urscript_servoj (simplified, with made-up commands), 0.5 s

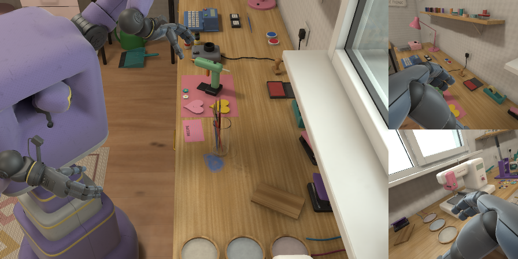R joints 13 6 -21 136 18 -72 65, 446 -40 262, 22 84 -50, 97 -22 7, 83, tips 17 -11 104, 26 92 107, 7 92 107. L joints -7 123 32 143 -92 115 12, 342 429 419, 58 33 -74, 49 -87 0, 83, tips 17 11 104, 26 -92 107, 7 -92 107. Torso joints 375. Camera 1109 -321 1069, -51 52 -68, 72 70 0
right: servoj([0.2307, 0.1097, -0.3597, 2.3679, 0.3225, -1.2507, 1.1292])
right: rq_move(0)
right: set_thumb([0.017, -0.011, 0.104])
right: set_index([0.026, 0.092, 0.107])
right: set_middle([0.007, 0.092, 0.107])
left: servoj([-0.1202, 2.1503, 0.5566, 2.4986, -1.6103, 2.0126, 0.2118])
left: rq_move(0)
left: set_thumb([0.017, 0.011, 0.104])
left: set_index([0.026, -0.092, 0.107])
left: set_middle([0.007, -0.092, 0.107])
set_torso([0.375])

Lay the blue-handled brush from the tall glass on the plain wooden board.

right: servoj([0.2268, 0.0911, -0.3568, 2.4137, 0.3056, -1.2717, 1.1119])
left: servoj([0.1280, 2.2167, 0.5257, 2.4339, -1.4888, 2.0130, 0.0629])
set_torso([0.323])
